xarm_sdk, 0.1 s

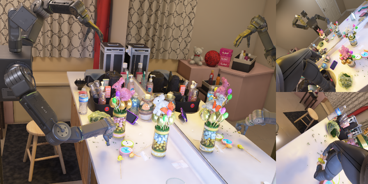R 534 -129 54, 22 0 -98, 2 100 0, 17, tips 14 18 90, 14 60 91, 6 36 60, -8 34 54, -18 33 49. L 470 130 599, 0 0 -100, -100 0 0, 81, tips 13 10 103, 18 -89 104, 3 -90 105, -11 -90 102, -24 -88 86. Camera 157 -1580 978, 32 87 -36, 95 -30 10
right.set_servo_cartesian([534.0, -128.5, 53.6, 179.9, 12.4, 179.0])
right.set_gripper_position(184)
right.move_thumb(13.7, 18.3, 90.5)
right.move_index(13.9, 60.3, 90.8)
right.move_middle(5.5, 36.4, 60.4)
right.move_ring(-8.5, 34.3, 53.8)
right.move_little(-18.2, 33.3, 48.8)
left.set_servo_cartesian([469.6, 129.7, 599.0, 179.8, 0.0, -90.0])
left.set_gripper_position(850)
left.move_thumb(12.6, 10.3, 103.3)
left.move_index(17.7, -89.0, 104.3)
left.move_middle(3.3, -89.5, 105.3)
left.move_ring(-10.5, -90.1, 102.1)
left.move_little(-23.7, -87.9, 85.8)

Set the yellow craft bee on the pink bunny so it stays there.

right.set_servo_cartesian([541.7, -129.7, 100.7, 179.4, 10.2, 175.9])
right.set_gripper_position(175)
right.move_thumb(14.2, 18.9, 90.0)
right.move_index(13.9, 58.3, 91.8)
right.move_middle(5.5, 36.5, 60.6)
right.move_ring(-8.5, 34.3, 53.4)
right.move_little(-17.7, 33.4, 48.3)
left.set_servo_cartesian([469.6, 129.8, 599.0, 179.9, 0.0, -90.0])
